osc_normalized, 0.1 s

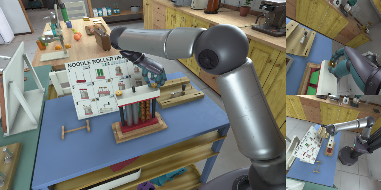R 533 128 241, -1 -2 -100, -32 -95 2, 19, tips 16 31 124, 23 64 124, 7 66 125, -10 42 56, -22 41 51. Base. Camera -16 361 645, 75 -25 -61, -34 -94 -3

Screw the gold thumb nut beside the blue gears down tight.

[0.000, 0.000, 0.000, 0.000, 0.000, 0.097, 0.91, -0.006, -0.088, 0.037, 0.000, 0.044, 0.012, 0.006, 0.044, 0.019, 0.000, 0.000, 0.000, 0.000, 0.000, 0.000, 0.000, 0.000, 0.000]
